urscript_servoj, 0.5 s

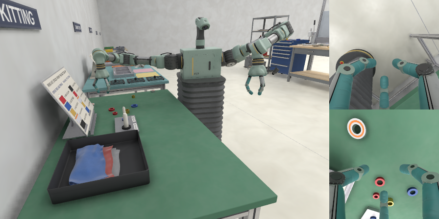R joints 86 116 -73 91 -134 129 11, 146 -696 119, 1 1 -100, -15 99 1, 69, tips 0 -42 147, 37 21 147, -37 21 146. L joints 131 42 -127 116 -98 79 42, 468 220 140, 17 0 -99, 99 0 17, 38, tips 0 27 146, 23 -13 146, -23 -13 146. Torso joints 310. Base. Camera 1505 -348 481, -93 4 -37, 6 100 -5
servoj([1.5071, 2.0215, -1.2788, 1.5922, -2.3420, 2.2596, 0.1847]) # right
rq_move(131) # right
set_thumb([0.000, -0.042, 0.147]) # right
set_index([0.037, 0.021, 0.147]) # right
set_middle([-0.037, 0.021, 0.146]) # right
servoj([2.2864, 0.7255, -2.2236, 2.0318, -1.7051, 1.3790, 0.7284]) # left
rq_move(188) # left
set_thumb([0.000, 0.027, 0.146]) # left
set_index([0.023, -0.013, 0.146]) # left
set_middle([-0.023, -0.013, 0.146]) # left
set_torso([0.310])
set_base([0.000, 0.000, 0.0000])

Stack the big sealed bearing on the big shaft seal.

servoj([1.5203, 2.0073, -1.3551, 1.3155, -2.3351, 2.1516, 0.0220]) # right
set_middle([-0.037, 0.021, 0.147]) # right
servoj([2.2832, 0.7261, -2.2248, 2.0334, -1.7084, 1.3757, 0.7319]) # left
set_thumb([0.000, 0.028, 0.146]) # left
set_middle([-0.024, -0.013, 0.146]) # left
set_torso([0.312])
